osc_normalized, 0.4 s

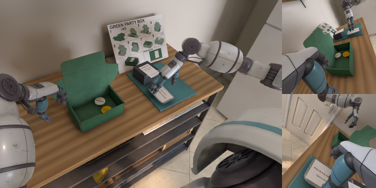R 576 -166 957, 8 4 -100, 1 100 4, 119, tips 21 -12 152, 30 128 154, 5 128 154. L 626 384 1047, 5 -8 -100, -57 81 -9, 71, tips 21 -12 153, 30 -104 154, 5 -104 154. Base. Camera 64 425 1650, 54 -46 -71, -57 -82 9

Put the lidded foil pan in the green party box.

[0.002, 0.004, -0.136, 0.000, 0.000, 0.000, -0.94, 0.000, 0.024, 0.006, 0.000, -0.024, 0.008, 0.000, -0.014, 0.000, 0.000, 0.000, 0.000, 0.000, 0.000, 0.000, -0.20, 0.000, 0.000, 0.000, 0.000, 0.000, 0.000, 0.000, 0.000, 0.000, 0.000, 0.000, 0.000]
